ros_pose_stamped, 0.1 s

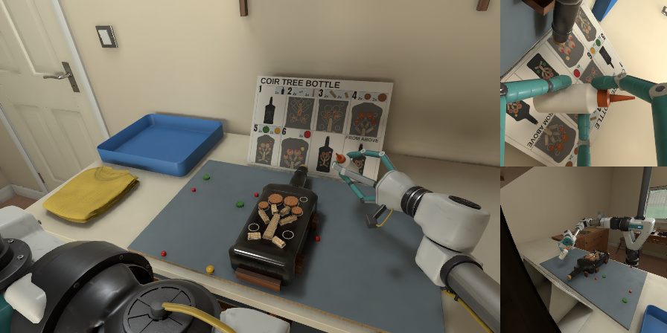R 655 -234 142, 58 79 -17, 7 16 98, 34, tips 0 -23 199, 15 8 198, -26 15 199. Camera 5 -362 576, 71 44 -55, 48 -87 -7
pose: {position: {x: 0.6548, y: -0.2340, z: 0.1420}, orientation: {x: 0.225, y: 0.732, z: 0.608, w: 0.212}}
gripper: {position: 0.0343}
thumb: {thumb_x: 0.0000, thumb_y: -0.0229, thumb_z: 0.1987}
index: {index_x: 0.0154, index_y: 0.0082, index_z: 0.1984}
middle: {middle_x: -0.0261, middle_y: 0.0154, middle_z: 0.1991}

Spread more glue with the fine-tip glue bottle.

pose: {position: {x: 0.6385, y: -0.2198, z: 0.1498}, orientation: {x: 0.003, y: 0.765, z: 0.542, w: 0.348}}
gripper: {position: 0.0191}
thumb: {thumb_x: 0.0000, thumb_y: -0.0210, thumb_z: 0.1975}
index: {index_x: 0.0062, index_y: 0.0092, index_z: 0.1963}
middle: {middle_x: -0.0124, middle_y: 0.0106, middle_z: 0.1953}
